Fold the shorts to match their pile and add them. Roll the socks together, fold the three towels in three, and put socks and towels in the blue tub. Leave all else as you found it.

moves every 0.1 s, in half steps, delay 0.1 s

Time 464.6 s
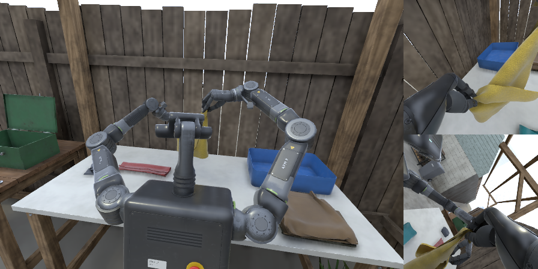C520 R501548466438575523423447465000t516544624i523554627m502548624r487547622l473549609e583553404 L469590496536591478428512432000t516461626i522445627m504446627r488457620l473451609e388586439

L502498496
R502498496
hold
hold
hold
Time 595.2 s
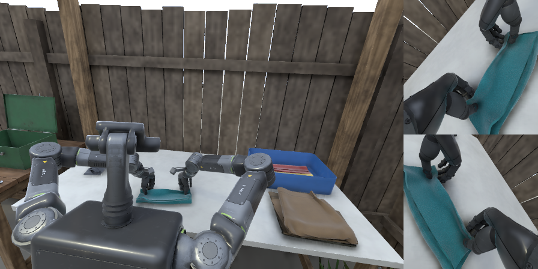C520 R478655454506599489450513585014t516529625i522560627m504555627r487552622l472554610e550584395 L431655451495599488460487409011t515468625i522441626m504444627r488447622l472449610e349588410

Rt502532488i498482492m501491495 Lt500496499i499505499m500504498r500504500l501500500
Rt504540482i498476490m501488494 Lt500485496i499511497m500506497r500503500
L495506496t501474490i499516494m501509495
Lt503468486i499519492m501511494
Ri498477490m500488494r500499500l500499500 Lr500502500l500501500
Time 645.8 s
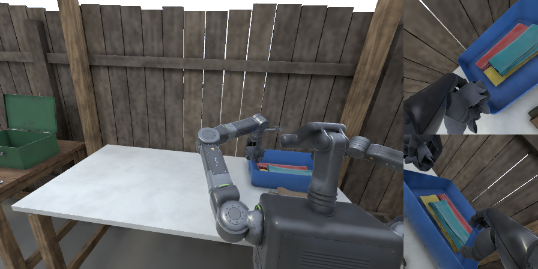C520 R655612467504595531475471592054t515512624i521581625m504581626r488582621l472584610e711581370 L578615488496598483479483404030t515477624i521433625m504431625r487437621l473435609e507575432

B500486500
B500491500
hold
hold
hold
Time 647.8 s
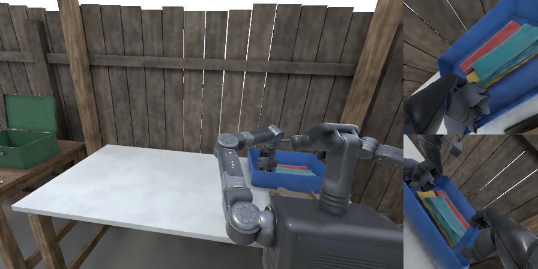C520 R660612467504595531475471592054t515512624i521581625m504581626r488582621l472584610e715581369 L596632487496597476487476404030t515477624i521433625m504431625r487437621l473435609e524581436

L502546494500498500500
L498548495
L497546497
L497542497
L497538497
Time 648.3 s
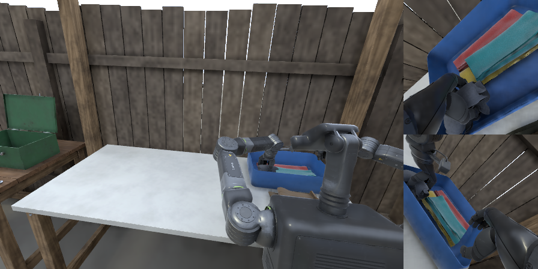C520 R660612467504595531475471592054t515512624i521581625m504581626r488582621l472584610e715582369 L597645486497597476488476404030t515477624i521433625m504431625r487437621l473435609e524587437

L497530497
L499522497
L499510497
hold
hold
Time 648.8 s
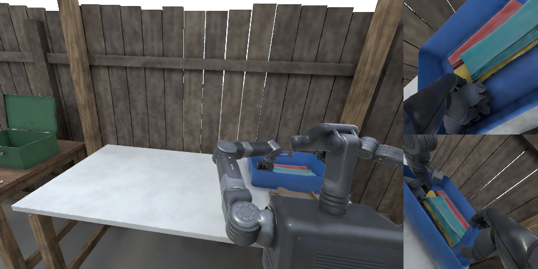C520 R660612467504595531475471592054t515512624i521581625m504581626r488582621l472584610e715582369 L597651486497597476488476404030t515477624i521433625m504431625r487437621l473435609e524590438

hold
L497496501t500502501i500498501m500498501r500498501l499498501
L497496503t500510501i500488501m500490501r500487502l499489502
L498496504t500518501i500479500m500482501r500477501l499479500
L498494504t500519500i500478499m500483500r500474499l500475497
L501494503m500486499
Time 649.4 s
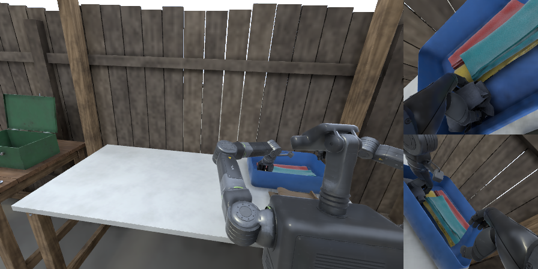C520 R660612467504595531475471592054t515512624i521581625m504581626r488582621l472584610e715582369 L597651487497597476488476404057t515490625i521418626m504418626r487420623l471420611e524590438

L498494504l501491498
L498496504
L498496504
L501496503
L498494504
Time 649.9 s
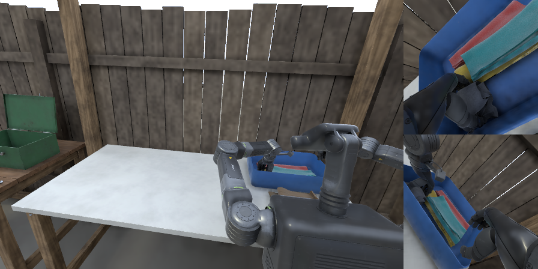C520 R660612467504595531475471592054t515512624i521581625m504581626r488582621l472584610e715582369 L597650488497597476488476404076t515499625i521408625m504408625r487407622l472406608e525590438

L498494504
L498494504
L498494504
L498494504
L498496504e507496499
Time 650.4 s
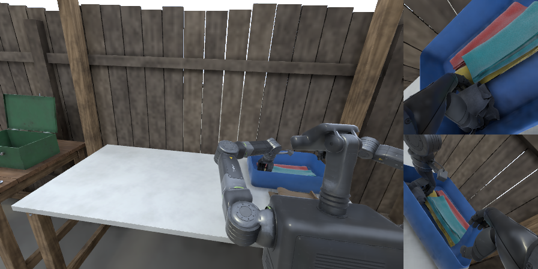C520 R660612467504595531475471592054t515512624i521581625m504581626r488582621l472584610e715582369 L597649490497597476488476404076t515499625i521408625m504408625r487407622l472406608e526590438

L498496504
L498494504
L498494504
L499488502
L500480500
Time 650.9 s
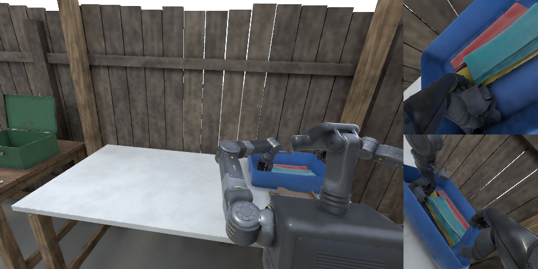C520 R660612467504595531475471592054t515512624i521581625m504581626r488582621l472584610e715581369 L597649491497597476488476404076t515499625i521408625m504408625r487407622l472406608e527590438

L498470499
L498460499
L498454499
L498452499
L499452497503502499500
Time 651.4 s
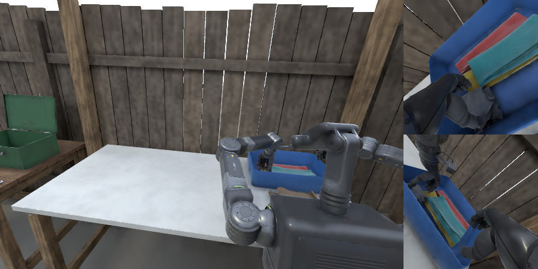C520 R660612467504595531475471592054t515512624i521581625m504581626r488582621l472584610e715581369 L597639491497597476488476404076t515499625i521408625m504408625r487407622l472406608e527586437

L497450497505504498500
L495450496507504499500e497470492
L495452496507504499500e499472493
L497450497507504499500
L495450496507506499500
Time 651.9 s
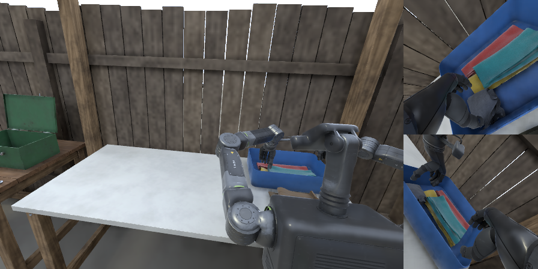C520 R660612467504595531475471592054t515512624i521581625m504581626r488582621l472584610e715581369 L597629491497598481485480403076t515499625i521408625m504408625r487407622l472406608e526580436

L493454495507504499500
L493456495507504499500
L495466496
L497474497503504499500
L497486497
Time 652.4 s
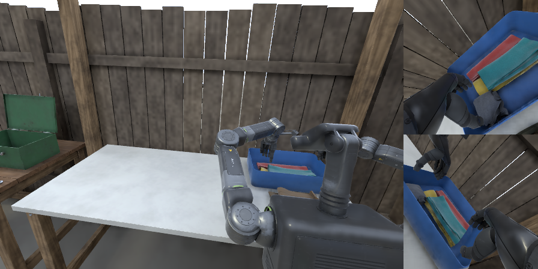C520 R660612467504595531475471592054t515512624i521581625m504581626r488582621l472584610e715581369 L596619490497599486481485403076t515499625i521408625m504408625r487407622l472406608e524576434

hold
hold
hold
R496492494t500495500i500505500m500505499r500506500l500506500 L494488493503502499500t500506500i500494500m500494500r500493500l500495498
R494488489498500499500t500489500i500511500m500511499r500511500l501509498 L491476485505504498500t500511499i500488499m500488500r500491500l500491496
R491480481496500500500t500484500i500516500m500516500r500514500l501512496 L486462477510508498500t500512498i500488499m500487500r500488500l500491496
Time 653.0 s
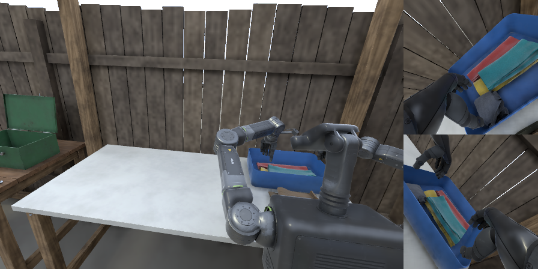C520 R660611466504595531475471593063t515508624i521586625m504586625r488587621l472590609e715581369 L596616489498599488479488403088t515505625i521402625m504402625r487402622l472402606e522575433

R488478476496500500500t500484500i500516500m500517500r500516500l500512495 L483458469510510498500r500492500l500494497
R489474474496500500500t500485499i500511500m500515501r500514500l499511495 L480454466512512496500e459478483
R489474474494500500500m500509500 L477454462512514496500e455476479
R487472473493498501500i500504499r500505500l499506497 L474456459512514496500
R487474473r500502500 L472462458510512498500
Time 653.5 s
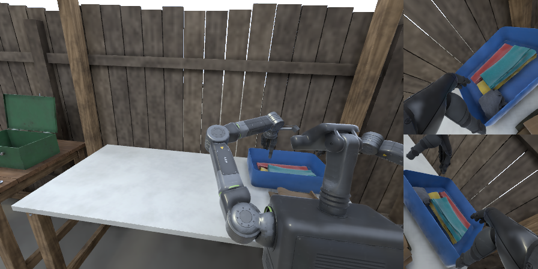C520 R658606460504596526475475594096t515488623i521603625m504606626r488606622l473599605e715579368 L592606482499600498470497405096t515512623i521394624m504394625r487394622l472396602e513570429

R487474473495500502500 L472464458509510499500
R487474473494500500500l500502499 L470464457507510499500
R488472471494500500500 L466468456506508500500
R488472471494500500500 L465470455506508500500
R487472473493500501500 L464470452506508500500
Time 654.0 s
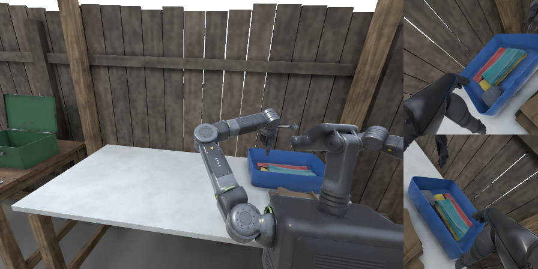C520 R655599453503598521475480595096t515488623i521606624m504607625r488607622l472605602e714577366 L584597471500600506461505408096t515512623i521394624m504394625r487394622l472396602e499567423

R487472473493500501500 L464472452504510500500e455494473
R489474474 L462474452504510500500e451498471
R487472473496498500500e497496501 L459480453506508500500e451500471
R489476474493498501500e498498506 L459482453506508500500e452504469
R490478476 L462484456504508500500
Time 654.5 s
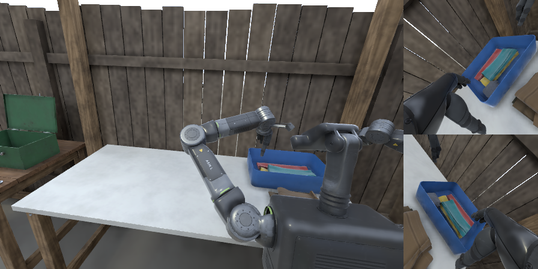C520 R652593447502599517475484595096t515488623i521606624m504607625r488607622l472605602e714575365 L575592461501599511455510411096t515512623i521394624m504394625r487394622l472396602e490567417

R493480480496500500500 L468488463504506500500
R494484484 L475494472
R497490492 L485496483502502501500
hold
hold
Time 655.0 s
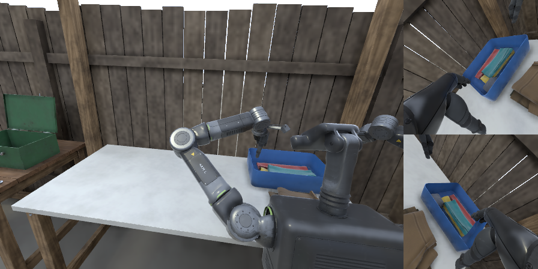C520 R651590443502599514474487596096t515488623i521606624m504607625r488607622l472605602e713573366 L569590454501599514451513414096t515512623i521394624m504394625r487394622l472396602e482568412

R499498497
hold
hold
hold
hold
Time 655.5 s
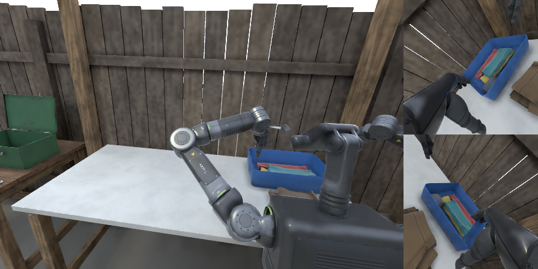C520 R651590443502599514474487596096t515488623i521606624m504607625r488607622l472605602e713573365 L569590454501599514451513414096t515512623i521394624m504394625r487394622l472396602e482568412

hold
hold
hold
hold
hold
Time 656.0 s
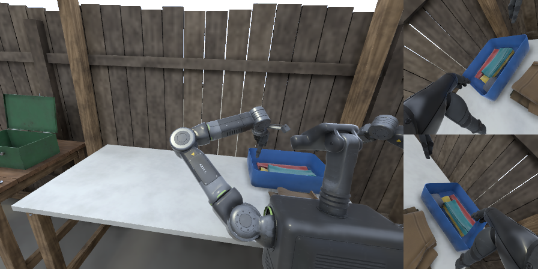C520 R651590443502599514474487596096t515488623i521606624m504607625r488607622l472605602e713573365 L569590454501599514451513414096t515512623i521394624m504394625r487394622l472396602e482568412

L499498497
done
